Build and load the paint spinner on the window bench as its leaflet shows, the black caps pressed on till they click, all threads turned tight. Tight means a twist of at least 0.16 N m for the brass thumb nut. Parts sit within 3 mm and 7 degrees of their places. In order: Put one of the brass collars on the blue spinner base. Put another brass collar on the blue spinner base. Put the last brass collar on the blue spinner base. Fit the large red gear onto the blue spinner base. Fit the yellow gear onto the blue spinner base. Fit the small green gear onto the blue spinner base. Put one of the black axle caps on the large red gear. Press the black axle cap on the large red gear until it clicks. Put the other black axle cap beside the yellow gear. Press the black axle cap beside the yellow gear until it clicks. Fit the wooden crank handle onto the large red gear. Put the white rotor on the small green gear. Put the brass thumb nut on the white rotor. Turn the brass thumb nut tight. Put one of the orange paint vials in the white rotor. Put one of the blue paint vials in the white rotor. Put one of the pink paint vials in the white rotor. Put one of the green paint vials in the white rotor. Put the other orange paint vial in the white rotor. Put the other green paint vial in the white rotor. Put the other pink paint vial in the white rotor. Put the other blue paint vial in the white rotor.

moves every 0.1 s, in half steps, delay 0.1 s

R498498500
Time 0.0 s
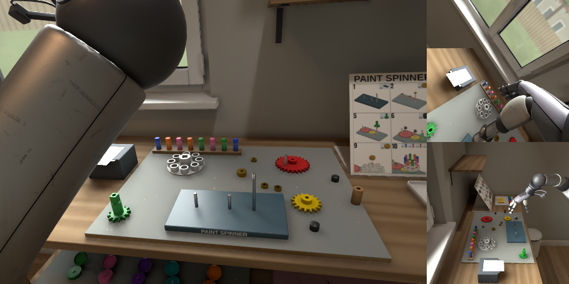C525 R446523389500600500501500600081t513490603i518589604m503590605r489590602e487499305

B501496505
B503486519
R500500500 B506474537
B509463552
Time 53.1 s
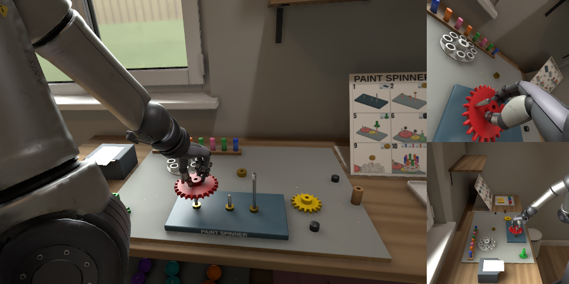C525 R489581378501600501569499572019t513524604i520555605m506555605r492536546e446482318

hold
hold
hold
hold
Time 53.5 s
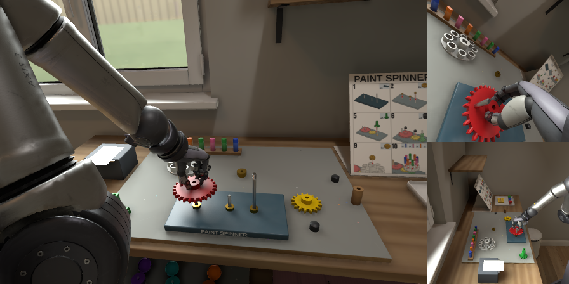C525 R488583377500600501570499571019t513524604i520555605m506555605r492536546e443484319

hold
hold
R498498501
Rt500512496m499494498
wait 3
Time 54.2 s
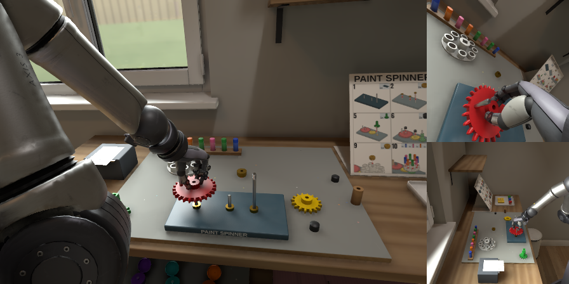C525 R488583378500600501570500571019t512524604i520555605m505554605r492536546e443484319

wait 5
Re498502501
hold
Re496502501
hold
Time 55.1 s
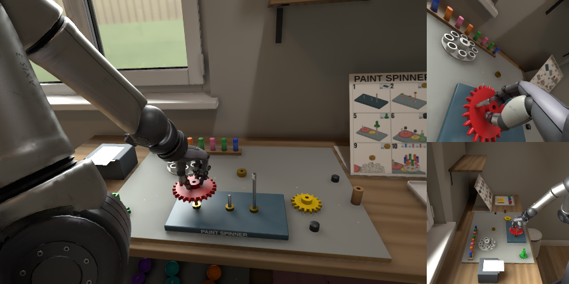C525 R488583378500600501570500571018t512524604i520555605m505554605r492536546e443484319

hold
hold
Re498502501
hold
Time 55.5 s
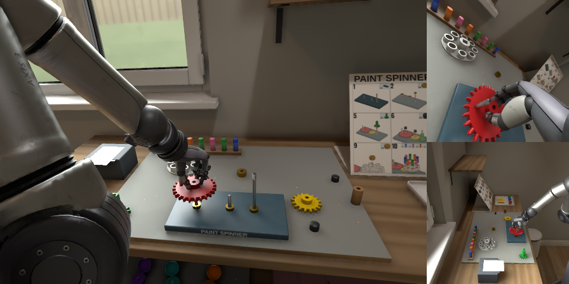C525 R488583378500600501570499571018t512524604i520555605m505554605r492536546e443484319

hold
hold
R500498498
hold
Re498502500
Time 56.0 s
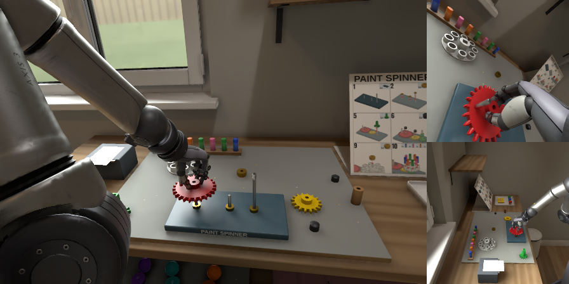C525 R488583378500600501570499571018t512524604i520555605m505554605r492536546e442484320

hold
R499504498500500498500e497502503
R499508496501500496500e494504507
R499512496e499504510
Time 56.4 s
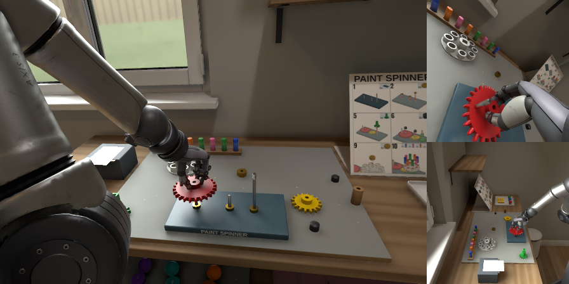C525 R488583378500600501570499571018t512524604i520555605m505554605r492536546e442484320

R499512496503500497500e504500509
R499512498503500497500e509498513
R500514498
R503518497
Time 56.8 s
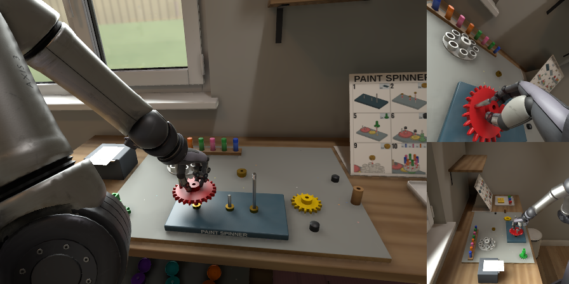C525 R487584377500600501570499572018t512524604i520555605m505554605r492536546e441485321

R503520495
R503526495
R503532495
R503538495
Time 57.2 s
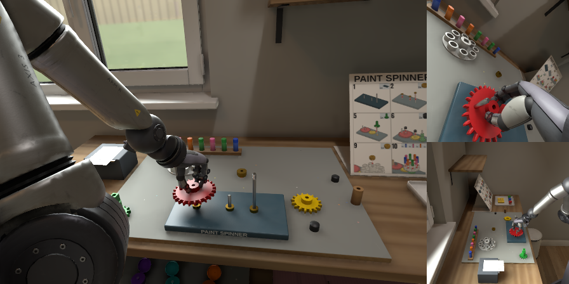C525 R487585377502600503570497571018t513523604i520554605m505553604r492536546e443485322

R503544495
R503550495
R504504507500500500500
hold
